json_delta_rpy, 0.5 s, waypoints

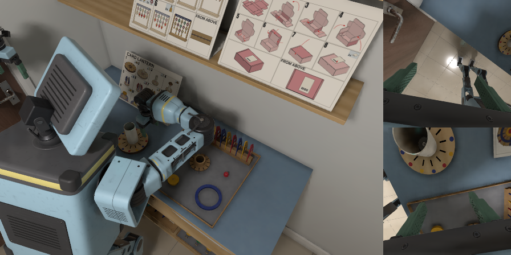R 464 -129 167, 1 0 -100, 93 -36 1, 80. L 377 414 463, 0 1 -100, 0 -100 -1, 110. Base. Camera -287 -538 1157, 63 17 -76, 26 -97 0

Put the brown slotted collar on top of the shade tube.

{"right": {"position": {"x": -19.4, "y": -182.7, "z": -48.7}, "rotation": {"roll": -0.1, "pitch": 0.1, "yaw": 0.0}}, "left": {"position": {"x": 0.1, "y": -0.3, "z": 0.2}, "rotation": {"roll": 0.1, "pitch": 0.0, "yaw": 0.0}}, "base": {"forward": -0.1, "left": 0.0, "turn_left": 0.0}}
